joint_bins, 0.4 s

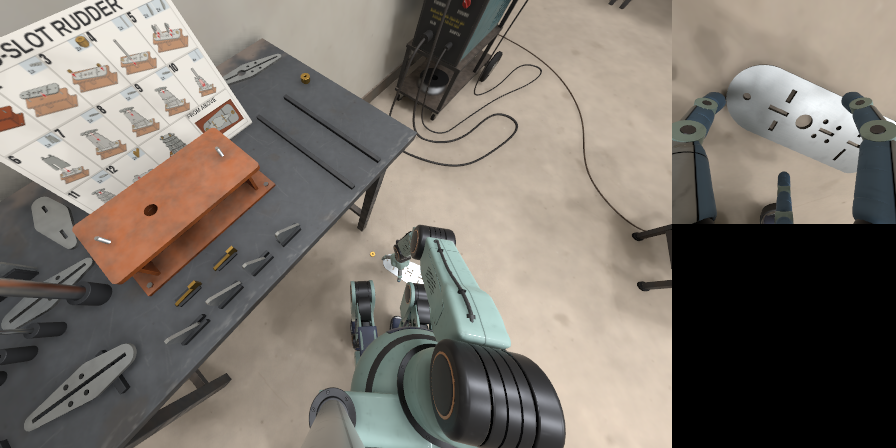R joints 8 109 50 -30 11 139, 332 -103 41, -7 -12 -99, -45 -88 14, 141, tips 0 -79 147, 68 39 147, -68 39 147. Torso joints 25. Base. Camera 78 213 1242, 37 2 -93, 5 -100 0

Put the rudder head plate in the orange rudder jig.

144 129 130 129 125 112 254 128 128 128 128 128 128 128 128 128 128 128 128 128
